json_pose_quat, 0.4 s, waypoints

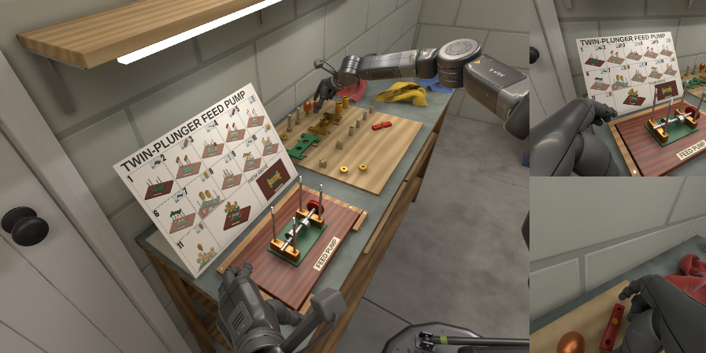R 580 -716 32, 42 9 -90, 21 -98 0, 56, tips 15 -2 124, 15 95 125, 7 44 74, -10 40 66, -22 39 59. L 519 137 152, -13 -60 -79, -89 43 -18, 96, tips 15 12 123, 21 -106 124, 4 -106 125, -13 -107 122, -28 -104 102. Base. Camera 426 362 610, 26 -71 -65, -96 -28 -8
{"right": {"position": [0.580, -0.716, 0.032], "rotation": [0.023, -0.969, -0.103, -0.221], "gripper": 0.056, "thumb": [0.015, -0.002, 0.124], "index": [0.015, 0.095, 0.125], "middle": [0.007, 0.044, 0.074], "ring": [-0.010, 0.040, 0.066], "little": [-0.022, 0.039, 0.059]}, "left": {"position": [0.519, 0.137, 0.152], "rotation": [0.220, 0.478, -0.816, 0.239], "gripper": 0.096, "thumb": [0.015, 0.012, 0.123], "index": [0.021, -0.106, 0.124], "middle": [0.004, -0.106, 0.125], "ring": [-0.013, -0.107, 0.122], "little": [-0.028, -0.104, 0.102]}, "base": [0.000, 0.000, 0.000]}

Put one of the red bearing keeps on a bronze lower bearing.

{"right": {"position": [0.580, -0.717, 0.024], "rotation": [0.023, -0.970, -0.099, -0.219], "gripper": 0.054, "thumb": [0.015, 0.001, 0.124], "index": [0.015, 0.093, 0.125], "middle": [0.006, 0.043, 0.073], "ring": [-0.010, 0.041, 0.066], "little": [-0.022, 0.040, 0.058]}, "left": {"rotation": [0.220, 0.479, -0.816, 0.239]}}
